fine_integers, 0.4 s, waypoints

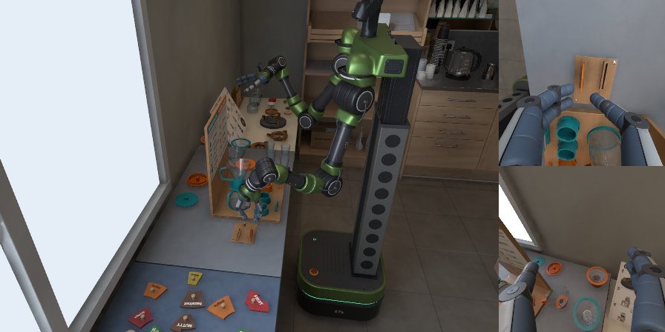R 597 -219 397, 85 40 -34, 42 -91 0, 126, tips 0 -75 146, 12 74 147, -12 74 147. L 447 471 99, -3 -1 -100, 100 0 -3, 23, tips 0 21 145, 12 -20 147, -12 -20 147. Base. Camera 248 1663 1075, 14 -84 -52, -99 -16 -1
59662,-21858,39740,-23320,-5152,-16345,12610,0,-7489,14557,1152,7365,14673,-1151,7365,14673,44721,47080,9912,-22050,-22082,433,2318,0,2065,14535,1152,-1956,14691,-1152,-1969,14703,0,0,0

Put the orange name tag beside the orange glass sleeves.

59651,-21871,39737,-23307,-5135,-16350,12610,0,-7483,14560,1152,7360,14675,-1151,7360,14675,44521,48465,8613,-22084,-22376,-8,2320,0,2005,14531,1152,-1968,14686,-1152,-1981,14698,8,-1,0
